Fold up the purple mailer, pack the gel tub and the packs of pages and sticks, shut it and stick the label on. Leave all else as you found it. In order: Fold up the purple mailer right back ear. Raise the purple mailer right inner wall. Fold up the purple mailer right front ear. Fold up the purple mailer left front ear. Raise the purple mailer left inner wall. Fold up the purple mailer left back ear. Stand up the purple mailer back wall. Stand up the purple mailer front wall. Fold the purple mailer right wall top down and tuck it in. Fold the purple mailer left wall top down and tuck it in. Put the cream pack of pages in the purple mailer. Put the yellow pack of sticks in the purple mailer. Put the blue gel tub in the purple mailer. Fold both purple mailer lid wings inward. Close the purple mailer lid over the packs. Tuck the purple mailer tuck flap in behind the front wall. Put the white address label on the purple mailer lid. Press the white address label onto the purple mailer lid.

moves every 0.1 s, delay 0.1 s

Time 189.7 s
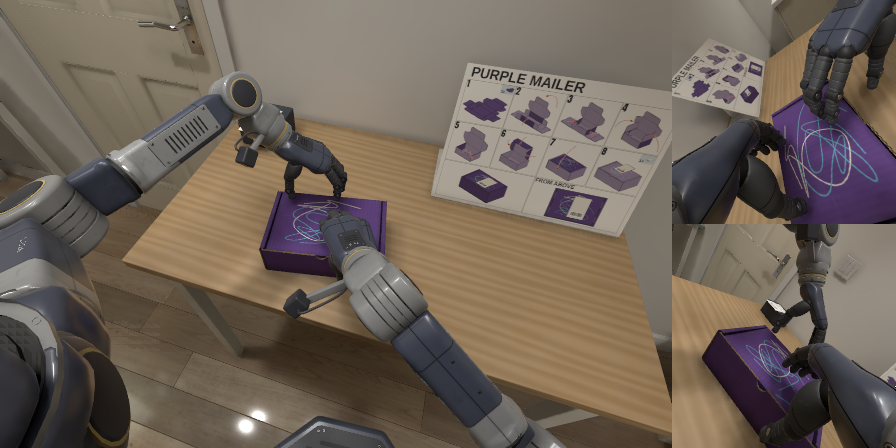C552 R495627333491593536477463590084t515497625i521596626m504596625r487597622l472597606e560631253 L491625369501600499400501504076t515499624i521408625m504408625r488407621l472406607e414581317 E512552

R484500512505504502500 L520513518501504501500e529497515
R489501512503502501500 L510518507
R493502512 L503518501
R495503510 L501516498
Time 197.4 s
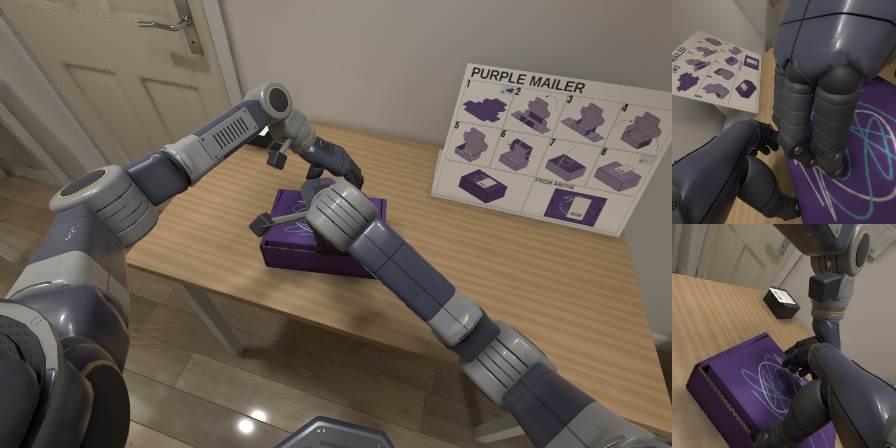C552 R489625349497599515480484597091t517490623i521596626m504596625r487597622l472597606e554617279 L497634376501600500400501507076t513499624i520408625m504408625r488407621l472406607e423583321 E512552

R503502504t493524502 Li504500501
R503501504t493526502 Lt509501499i504501500
R503501504t492527502
R503501504t492528502 Lt510501500i504501500
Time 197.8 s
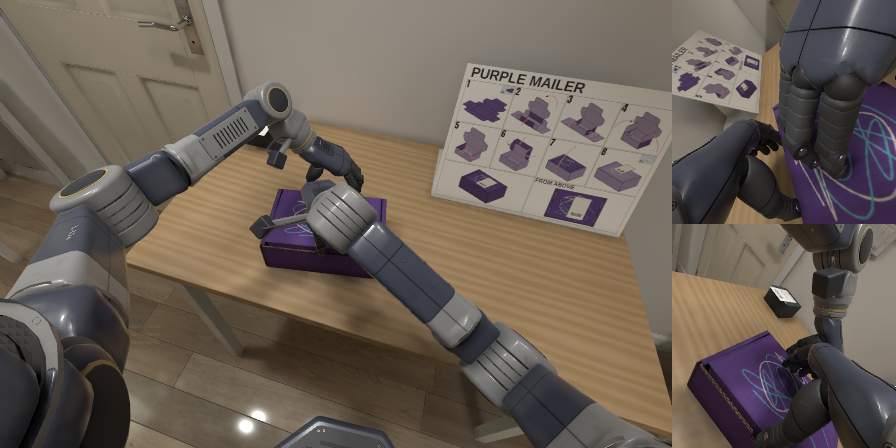C552 R489626349497599515480484597091t517490623i521596626m504596625r487597622l472597606e554617278 L497634376501600500400501507076t513498624i520407626m504408625r488407621l472406607e423583321 E512552

R503501504t492529501 Li504501500
R503500504502500500500t492531501 Lt510502500
Rt492532501 Li505501500
R504499505t492532501 Lt511502500
Rt491532500
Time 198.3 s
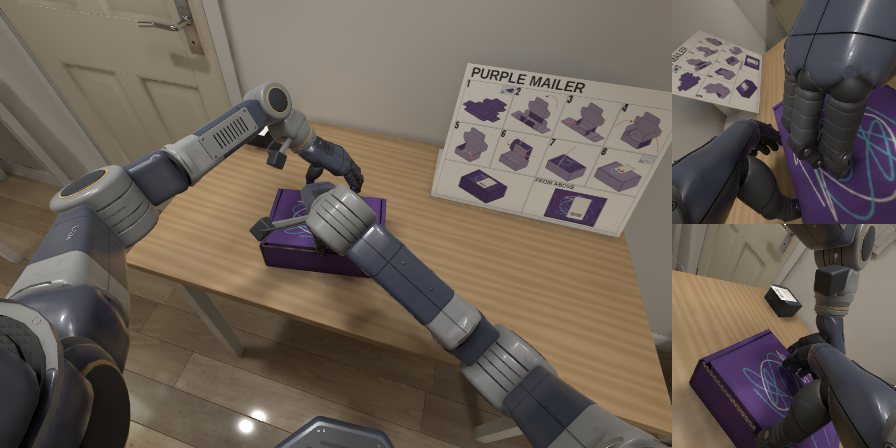C552 R489627348497599515480485597089t517493624i521596626m504596625r487597622l472597606e554618278 L497635376501600500400501507076t513498624i521408625m504408625r488407621l472406607e423583321 E512552

Lt512502500
Rt491533500
Rt491533500
Rt491534500 Lt513501500
Rt490533500
hold
R504498503t490533500
R503498496 Lt513502501
R502497491t490532500
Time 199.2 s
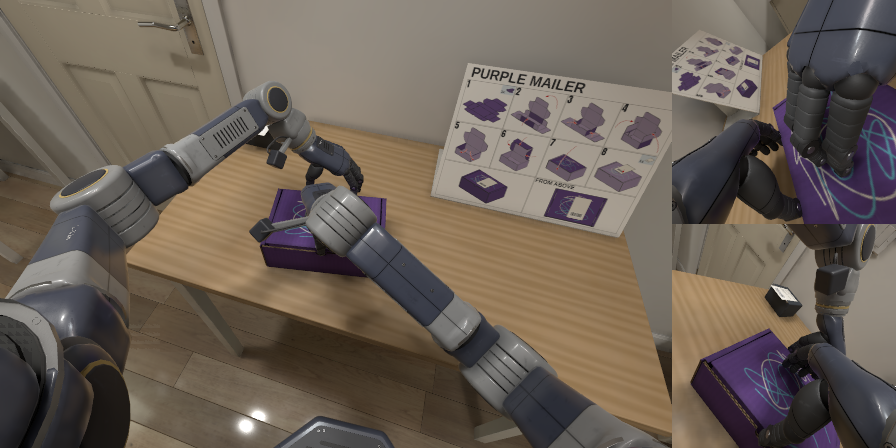C552 R489627347497599515480485597086t514495624i521596626m504596625r487597622l472597606e554618277 L497634376501600500400501507076t515499624i521408625m504408625r488407621l472406607e423583321 E512552

R501497489 Lt512501500
R501495491t495525499
R501491496t497520499
R502488502t499515500e502494508 Lt508500500
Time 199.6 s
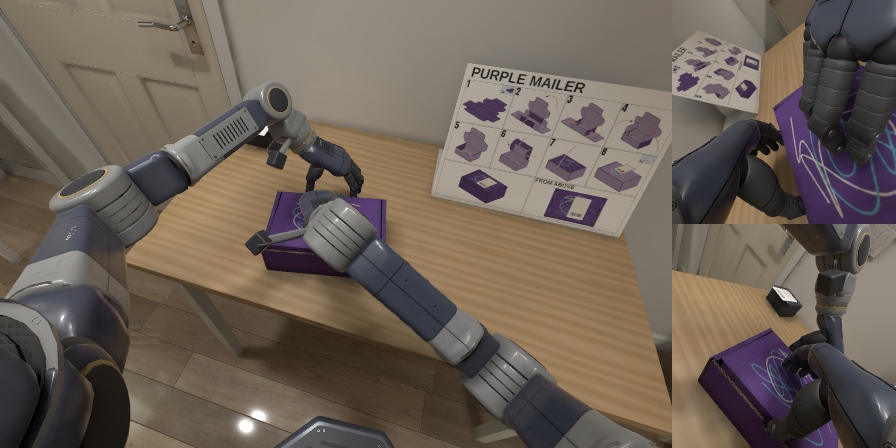C552 R488626342497599516480484597074t508507625i521596626m504596625r487597622l472597606e554620275 L497634375501600500400501507077t519500625i523408625m504408625r488407621l472406607e423583321 E512552

R502488507t500512500 L501500495t506500500i502500500
R503490512t501510500
R504495517t501510500 Lt505500500i501499500
R504500519t501512501 Lt505499500
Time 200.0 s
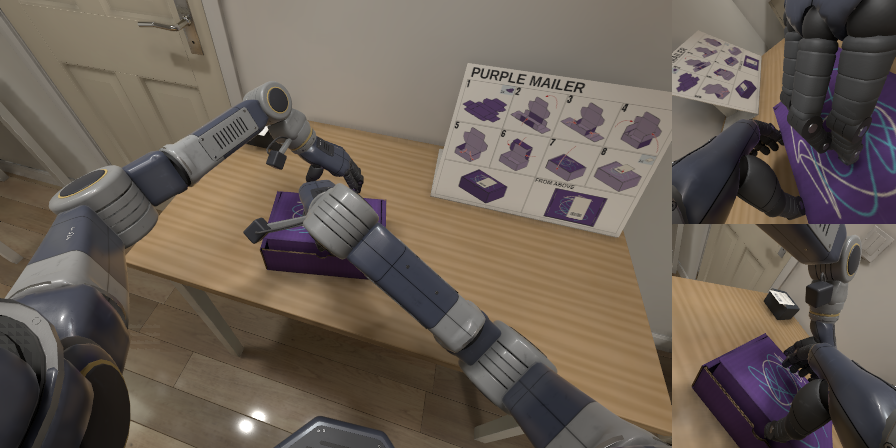C552 R488622345497599516480484597081t512501625i521596626m504596625r487597622l472597606e554617279 L497634375501600500400501507076t518500625i523408625m504408625r488407621l472406607e423583321 E512552

R504504515t499516501 Lt505500500
R504505511 Lt506500500i502500500
R504505508t496524502 Li502500500
R504504506t494526502
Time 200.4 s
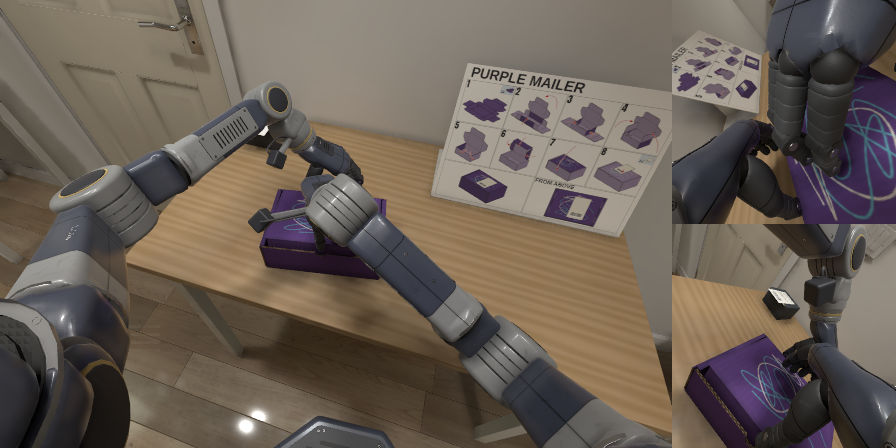C552 R489624349497599515480485597091t518490623i521596626m504596625r487597622l472597606e554616280 L497634376501600500400501507076t514498625i521407625m504408625r488407621l472406607e423583321 E512552

R504503505t493528502
R503503505t493529502 Lt510501500
R503503505t492530502
R504502505t492531502
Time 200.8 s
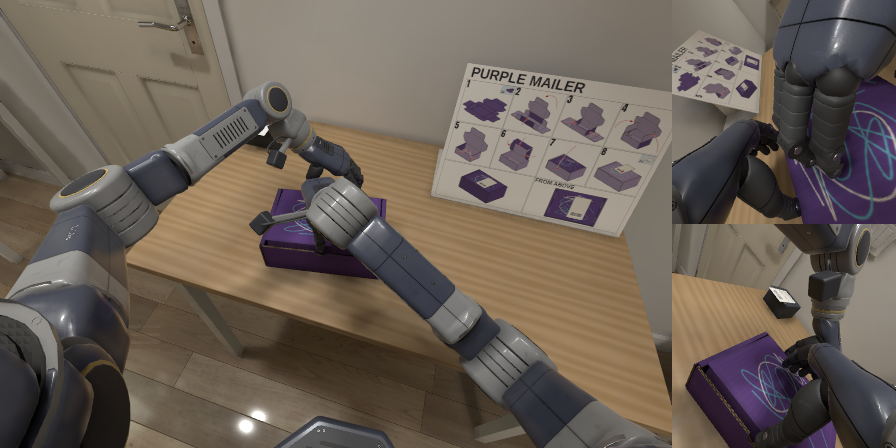C552 R489625349497599515480485597091t518490623i521596626m504596625r487597622l472597606e554617280 L497634376501600500400501507076t513498624i520407625m504408625r488407621l472406607e423583321 E512552

R504501505t491533502 Lt511501500
R503501505t491534501
R503501505t490534501 Lt512501500i504501501
R504501505t490534501
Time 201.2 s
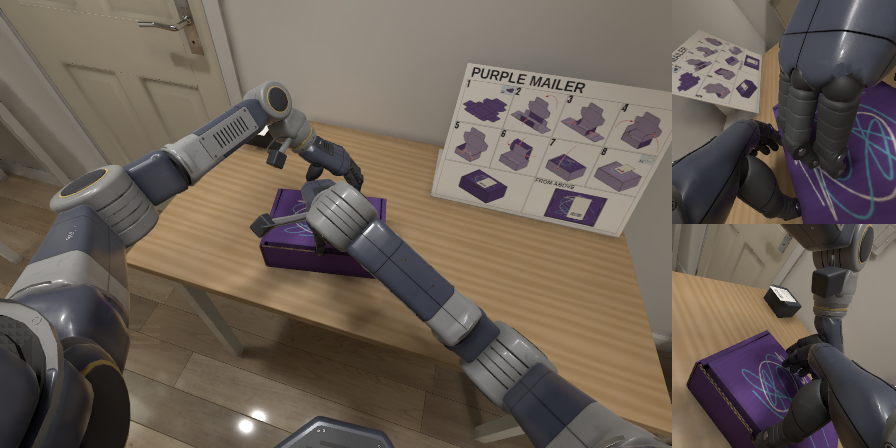C552 R489627349497599515480485597091t517491623i521596626m504596625r487597622l472597606e554617279 L497634376501600500400501507076t513498624i520407625m504408625r488407621l472406607e423583321 E512552

R504500506t490534501
R504500506 Lt513501499
Rt490534500 Li505501500
Rt490535500
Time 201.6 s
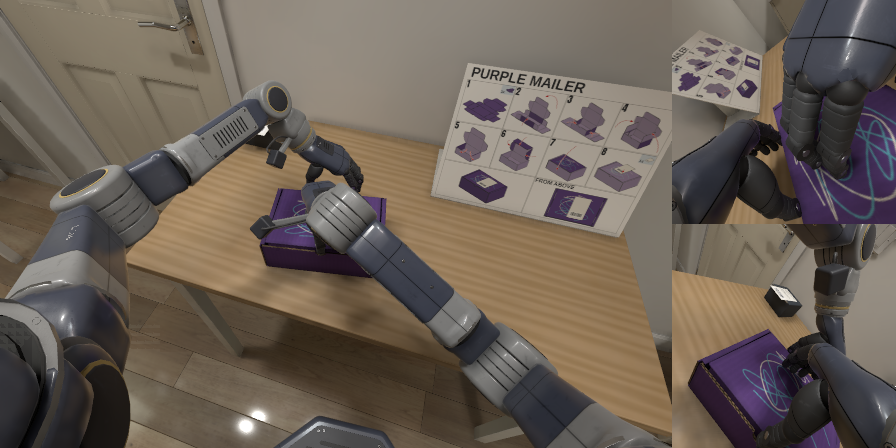C552 R489627349497599515480485597090t516491623i521596626m504596625r487597622l472597606e554618278 L497634376501600501400501507075t514498624i520407626m504408625r488407621l472406607e423583321 E512552

Rt490535500 Lt513502500i505501500
Rt489535500 Li505501500
R504499503 Lt513502500
R503500496 Lt514501500i505501500
R504501489
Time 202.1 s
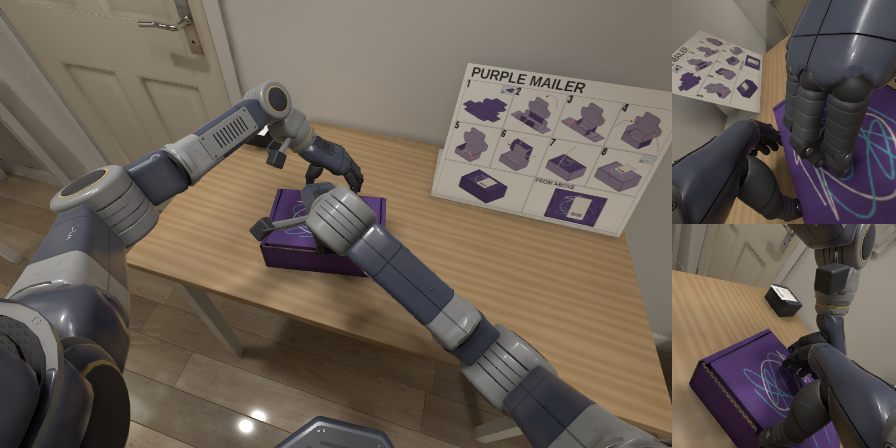C552 R489628348497599515480485597088t514494624i521596626m504596625r487597622l472597606e555618278 L497634376501600500400501507076t515499624i521408625m504408625r488407621l472406607e423583321 E512552

R506502484
R508502481t494526499
R510501479t496519499 L501500494500501501500t508501500
R510500478t498512499 Lt504500500
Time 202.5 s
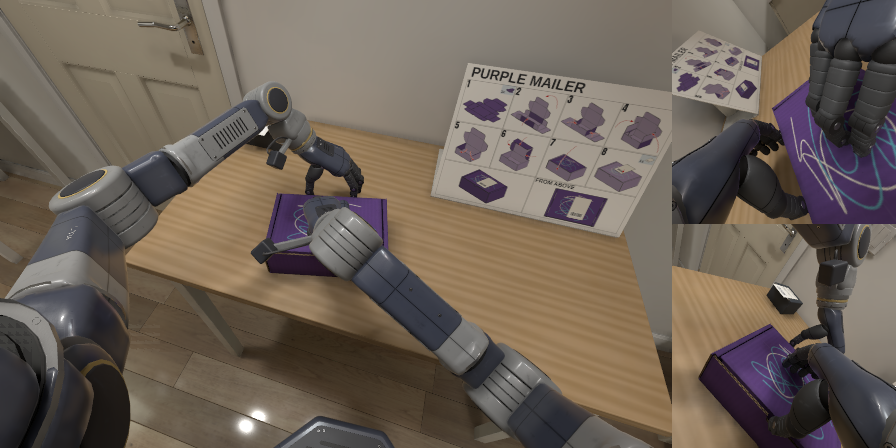C552 R491629339497599516480483597066t508515625i521596626m504596625r487597622l472597606e556623271 L497634375501600500400501507076t524500624i523408625m504408625r488407621l472406607e423583320 E512552

R508500479t500504500 Lt502500500i502500500
R506500482t501496501 Lt493499500
R502501488t506482501e504503495 Lt490499500
R501501494t507480500 Lt491499500
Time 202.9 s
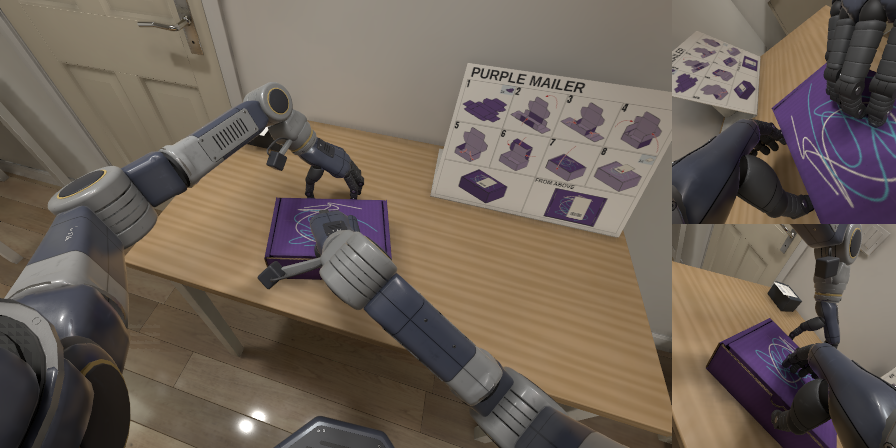C552 R493629332497598517480483596064t508517625i521596626m504596625r487597622l472597606e557626266 L497635374500600500400500508076t522499624i525408625m504408625r488407621l472406607e422583320 E512552

R501501498t506484499 Li499500500
R501502498 Lt498500500
hold
R500501499 Li498500500
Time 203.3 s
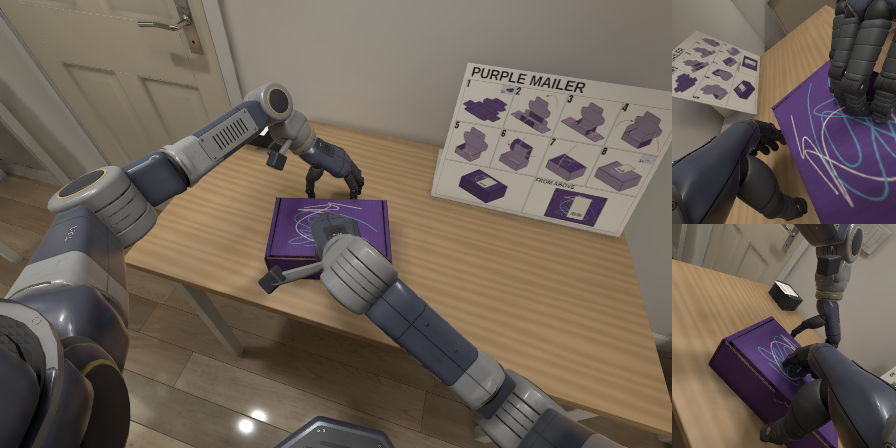C552 R493630331497598517480483596083t515498625i521596626m504597625r487597622l472597606e558626265 L497635374500600500400500508076t515499624i524408625m504408625r488407621l472406607e422583320 E512552

R500502499
Li498500500
hold
hold
R500501499
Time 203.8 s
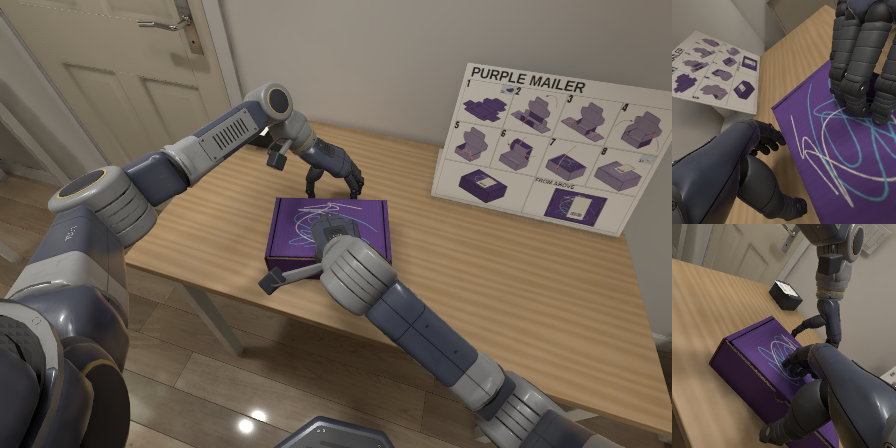C552 R493630331497598517480483596084t515498625i521596626m504596625r487597622l472597606e558626265 L497635374500600500400500508076t515499624i521408625m504408625r488407621l472406607e422583320 E512552

hold
R500502499
hold
R501501499
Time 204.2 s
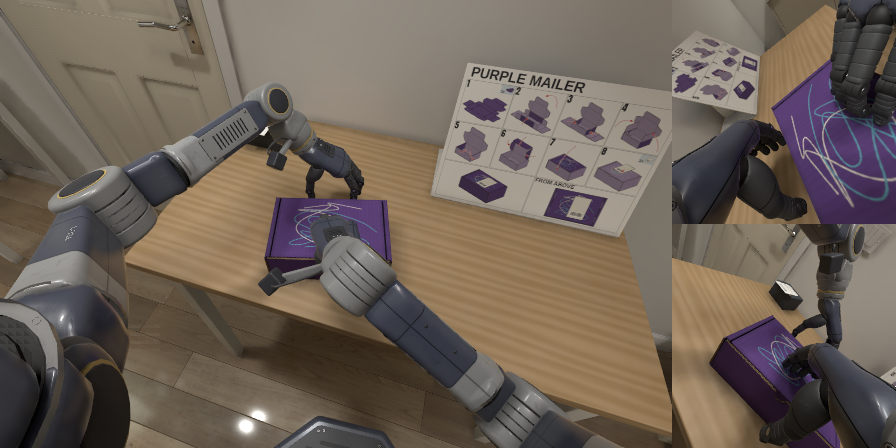C552 R493631331497598517480483596084t515498625i521596626m504596625r487597622l472597606e558626264 L497635374500600500400500508076t515499624i521408625m504408625r488407621l472406607e422583320 E512552

R501501499
R500502499
hold
hold
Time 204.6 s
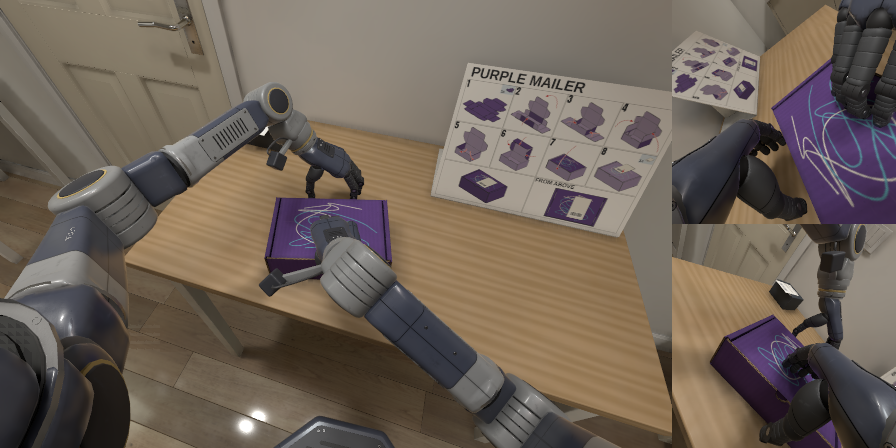C552 R493631331497598517480483596084t515498625i521596626m504596625r487597622l472597606e558627264 L497634374500600500400500508076t515499624i521408625m504408625r488407621l472406607e422583320 E512552

R501500499
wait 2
R500501499
hold
R500501499
R501502499
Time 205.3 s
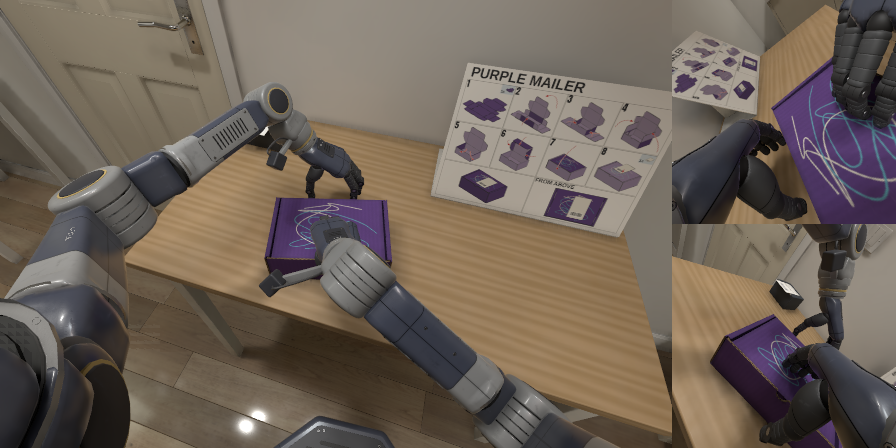C552 R493632331497598517480483596084t515498625i521596626m504596625r487597622l472597606e558627264 L497634374500600500400500508076t515499624i521408625m504408625r488407621l472406607e422583320 E512552

Rm501500501
hold
R500502500
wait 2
R500501499
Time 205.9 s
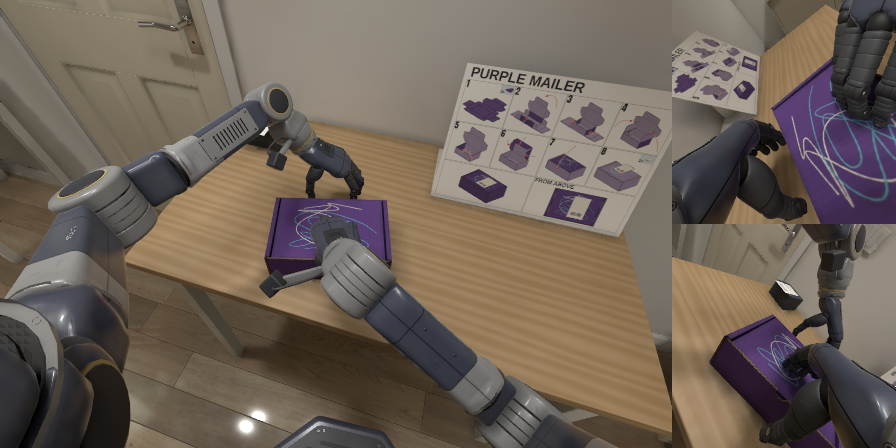C552 R493632332497598518480482596083t515498625i521596626m504596625r487597622l472597606e558627263 L497634375500600500400500508076t515499624i521408625m504408625r488407621l472406607e422583321 E512552

R500499499
R500497499
R501496499
R501495499
R500495499m499500499
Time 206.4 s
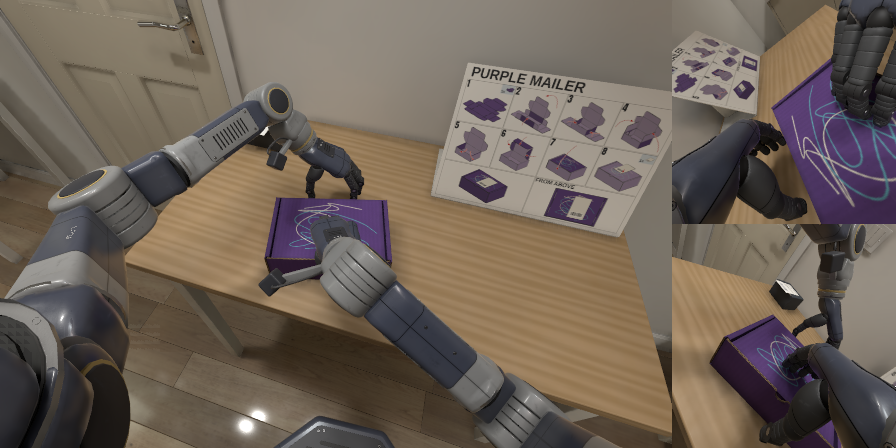C552 R493631331497599517480483596084t515498625i521596626m505596626r487597622l472597606e558626264 L497635374500600500400500508076t515499624i521408625m504408625r488407621l472406607e422583320 E512552

hold
hold
hold
R500499505500495500500 L500499497500497500500
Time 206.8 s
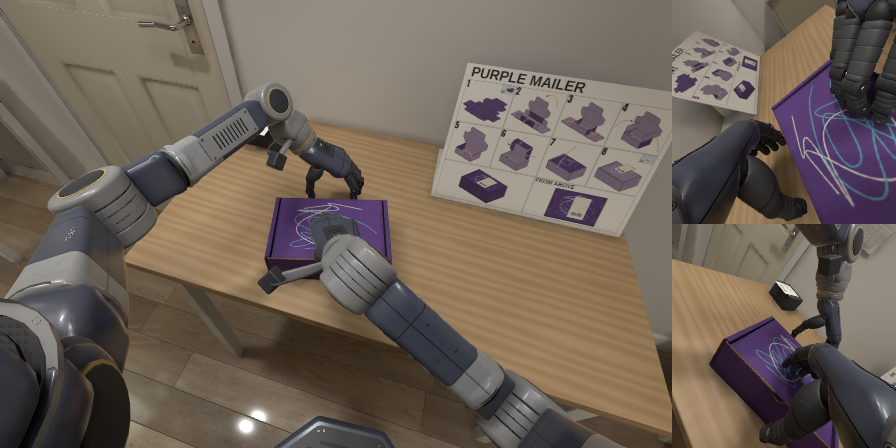C552 R493630331497599517480483596084t515498625i521596626m504596625r487597622l472597606e558626265 L497634374500600500400500508076t515499624i521408625m504408625r488407621l472406607e422583320 E512552

R498498512500490500500 L500499494500495500500
R495500517500492500500 L499500493500494500500
R494503518 L499499494500494500500
R496502515 L499499496
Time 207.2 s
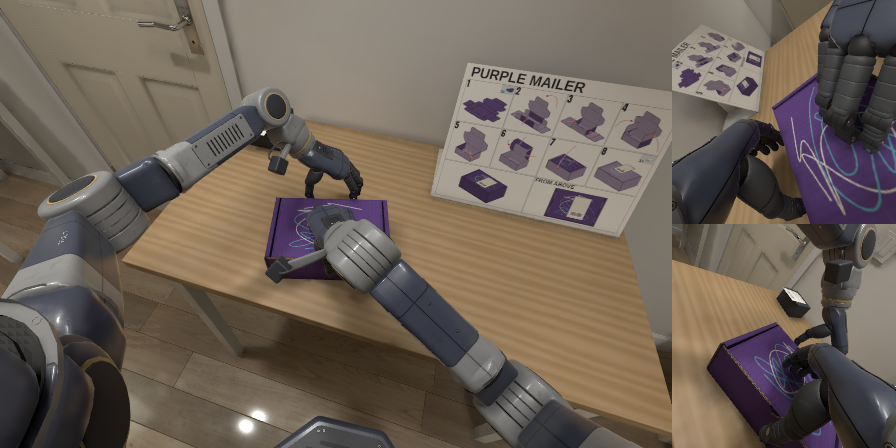C552 R491630338496599516470483594084t515498625i521596626m504596625r487597622l472597606e559624269 L496634372500600500400500499076t515499624i521408625m504408625r488407621l472406607e419584318 E512552

R499501511 L500499497500499500500
R501501507 L501499498
R501500505
R501499504
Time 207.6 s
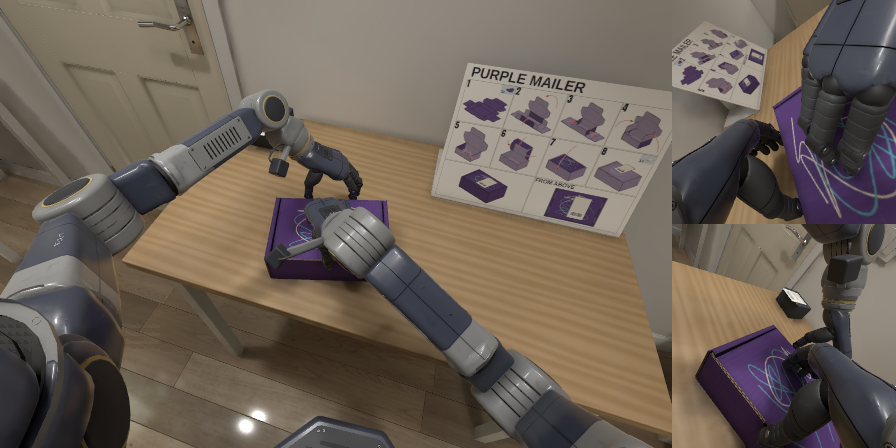C552 R491631342496599516470484594088t516494624i521596626m504596625r487597622l472597606e558622271 L496634372500600500400500498076t514499624i521408625m504408625r488407621l472406607e418584318 E512552

R501498502t498505501
R501497501
R501496500t497507501
R501495500t497508501
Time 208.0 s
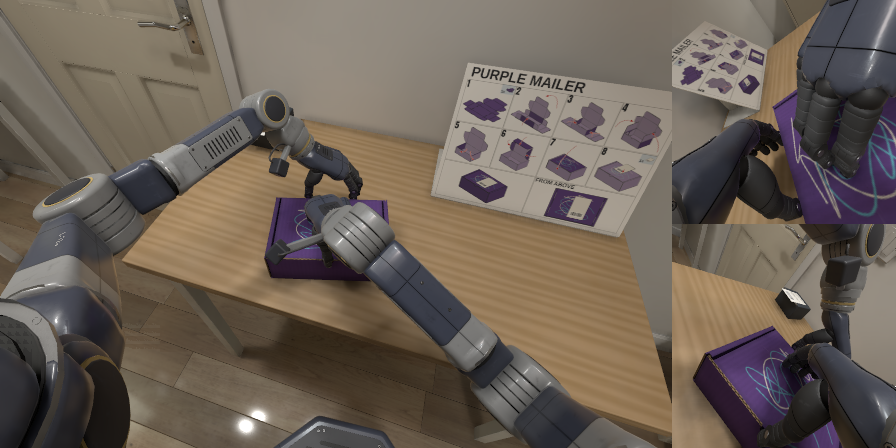C552 R491630343496599516470484594088t516493624i521596626m504596625r487597622l472597606e558622272 L496634372500600500400500498076t514499624i521408625m504408625r488407621l472406607e418584318 E512552

R502493500t497509501 Lt502500501
R502491500
R501490500t498507501 Li501500501
R500490499t500501500 Lt501500500
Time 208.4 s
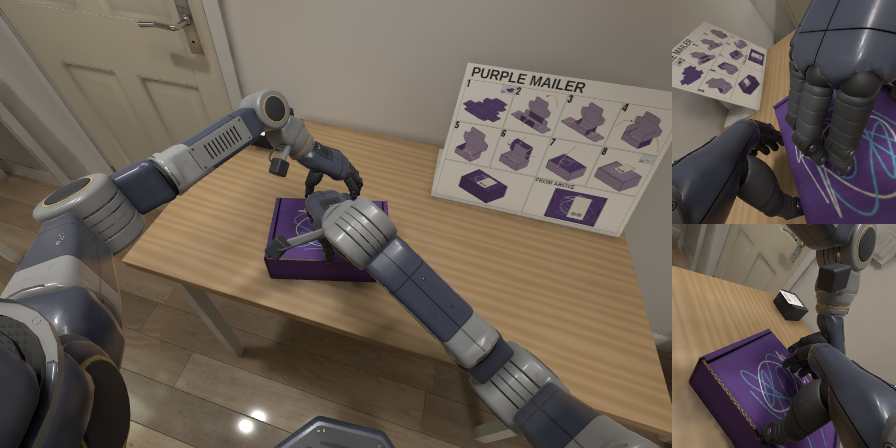C552 R491627343495599516470483594080t513501625i521596626m504596625r487597622l472597606e558621274 L496634372500600500400500498076t515499625i521408625m504408625r488407621l472406607e418584318 E512552

R500490499t501497500
R501488500t501496500 Li500501499
R501487501 Lt501500499
R500488501
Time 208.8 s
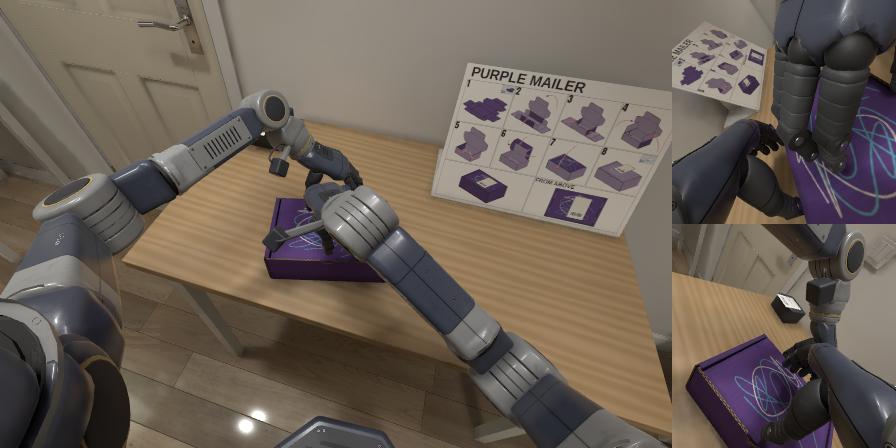C552 R491622344495599516470483594083t514498625i521596626m504596625r487597622l472597606e557619276 L496634372500600500400500498076t515499625i521408625m504408625r488407621l472406607e418584318 E512552

R500488501 Lt500500499
R501488502e502492509
R501489502
hold
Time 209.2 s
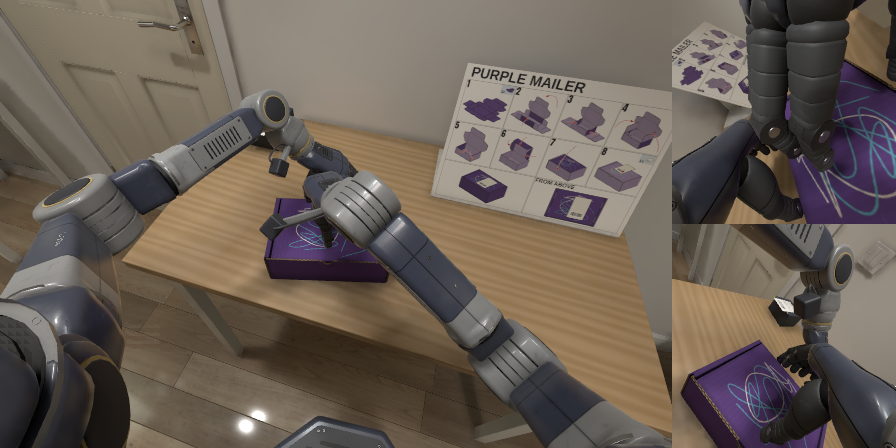C552 R491618345496599516470483594084t514498625i521596626m504596625r487597622l472597606e557617279 L496635372500600500400500498075t515499624i521408625m504408625r488407621l472406607e418584318 E512552

Lt500500501
R501499499
hold
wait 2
R500510488
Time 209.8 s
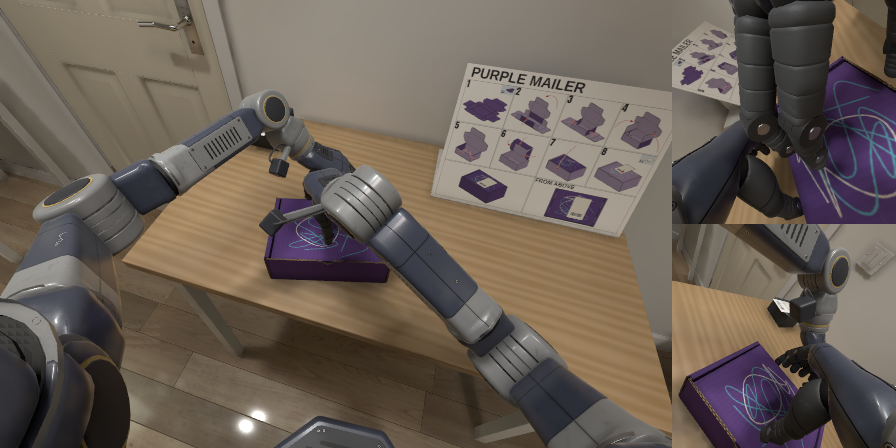C552 R491617345495599516470483594084t514498625i521596626m504596625r487597622l472597606e557615280 L496635372500600500400500498076t515499625i521408625m504408625r488407621l472406607e418584318 E512552

R499521478500501500500
R499526480
R500525489
R501520498
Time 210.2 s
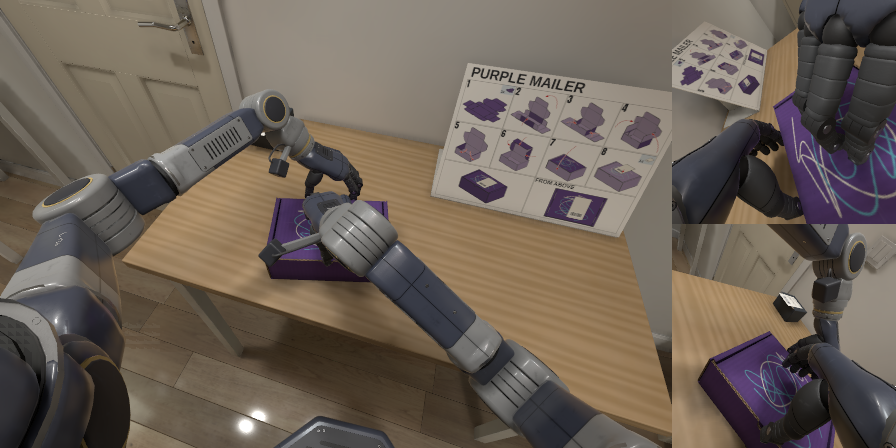C552 R490626339496599516471483594084t514498625i521596626m504596625r487597622l472597606e558621274 L496635372500600500400500498076t515499625i521408625m504408625r488407621l472406607e418584318 E512552

R501514505
R501507507
R501502506
R501499504
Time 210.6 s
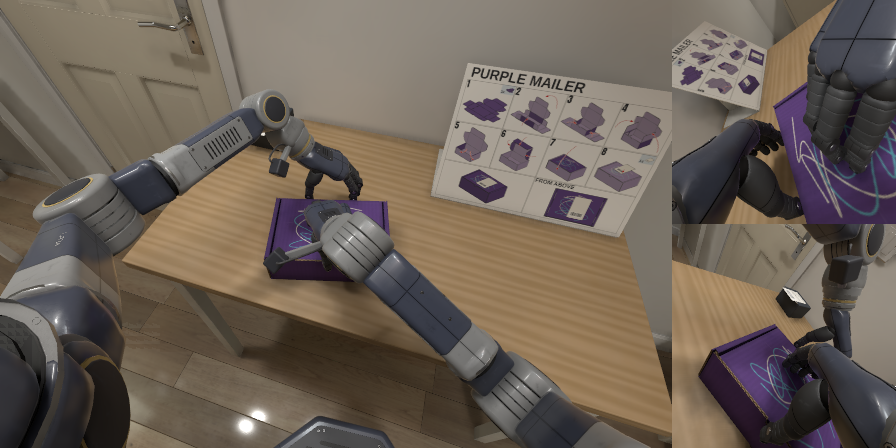C552 R491631341496599516471484594085t515497625i521596626m504596625r487597622l472597606e558623270 L496635372500600500400500498076t515499625i521408625m504408625r488407621l472406607e418584318 E512552

R501499503t500501500
Rt500503500
Li500499501
R501500500501500501500t499505500
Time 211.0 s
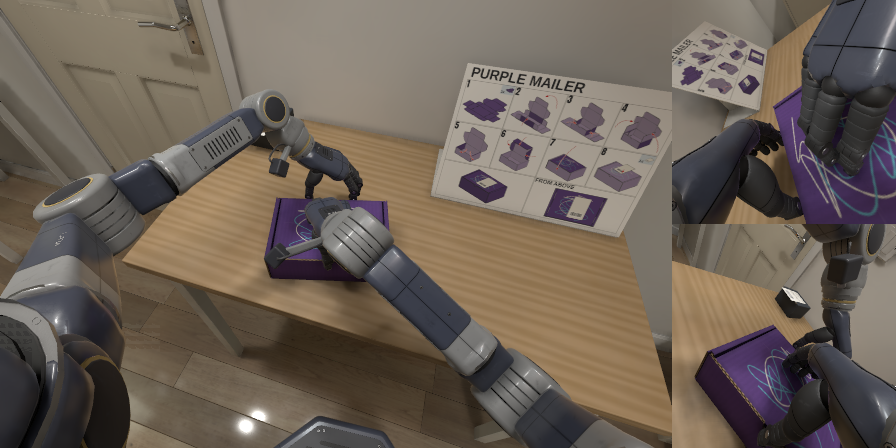C552 R491631342496599516471484594087t516494624i521596626m504596625r487597622l472597606e558622271 L496635372500600500400500498076t515499625i521408625m504408625r488407621l472406607e418584318 E512552

Rt499506500
Lt501500499
R500499500t498506501 Li500501500
hold
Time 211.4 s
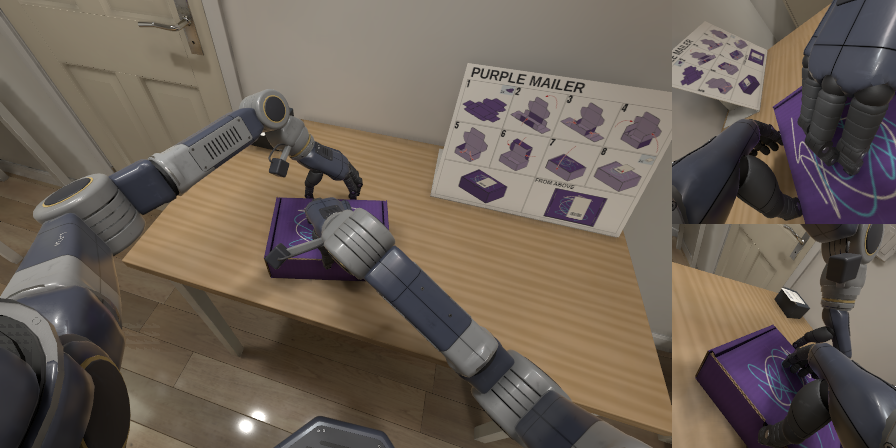C552 R491631342495599516471483594085t516496624i521596626m504596625r487597622l472597606e558623271 L496635372500600500400500498076t514498624i521407626m504408625r488407621l472406607e418584318 E512552

Lt502501500
Rt498506501
R501499500t498507501
R501499501
R501498501t498507501 Li501501500
Rt498508501 Lt503501501i501501499
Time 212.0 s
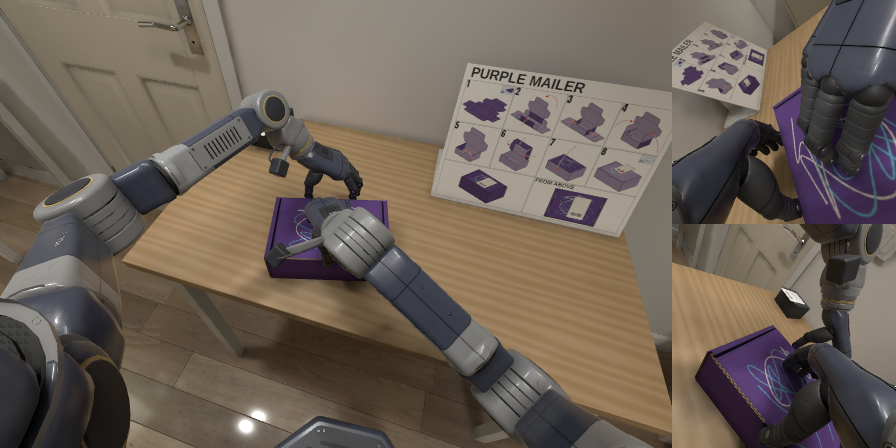C552 R491631342495599516471483594086t516496624i521596626m504596625r487597622l472597606e558623271 L496635372500600500400500498076t514499624i520408626m504408625r488407621l472406607e418584318 E512552

R501498500
R501497500t497508502
R501496500 Li501499500
R500496500t497508501
R500496500 Lt503500500
